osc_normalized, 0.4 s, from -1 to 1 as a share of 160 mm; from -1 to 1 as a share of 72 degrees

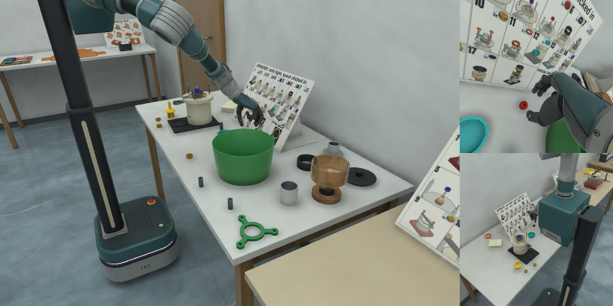R 519 -364 832, -1 -1 -100, 91 -41 -1, 42, tips 15 19 124, 24 75 126, 6 75 125, -10 40 66, -21 39 60. Base. Camera -42 -1395 1333, 36 80 -48, 90 -43 -4

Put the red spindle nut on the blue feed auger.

[0.019, -0.061, -0.226, -0.001, -0.001, -0.056, 0.13, 0.000, 0.000, 0.000, 0.000, 0.000, 0.000, 0.000, 0.000, 0.000, 0.000, 0.000, 0.000, 0.000, 0.000, 0.000, 0.000, 0.000, 0.000]
